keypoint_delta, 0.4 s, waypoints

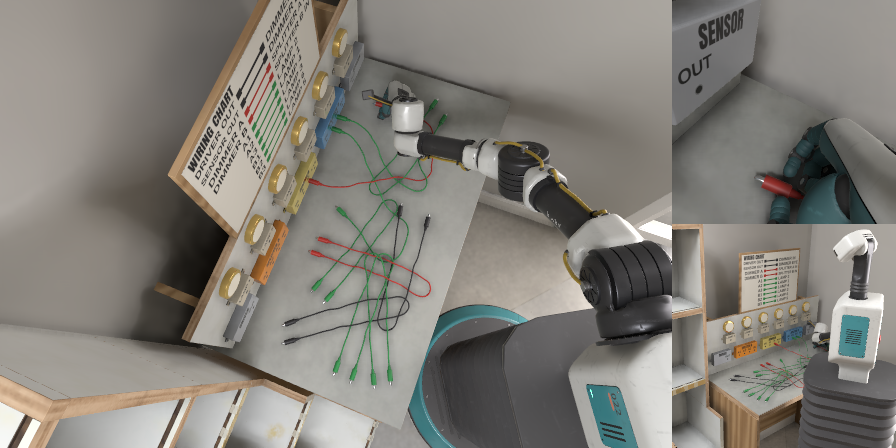R 59 1209 701, -34 93 11, 29 0 96, 10, tips 17 29 106, 18 65 108, 6 44 74, -10 41 66, -22 39 59. Base. Camera 1985, -6 96 29, 100 6 0

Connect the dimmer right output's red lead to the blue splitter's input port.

R500502500503501506499501492t501505500i500495500m500500500r500500499l501500499 B500500500
